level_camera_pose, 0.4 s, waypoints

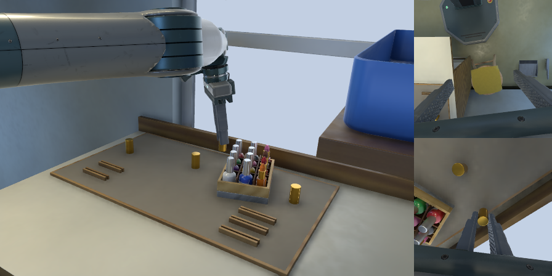R 55 354 911, 15 99 4, -20 0 98, 21. L -623 94 758, 0 100 0, -93 0 38, 128. Base. Camera 419, 1 36 93, 100 -3 0
R514588478515599504480500598021 L344523439500600500407500538128 B500500500

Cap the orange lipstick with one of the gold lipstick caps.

R519570463515599503480500598000
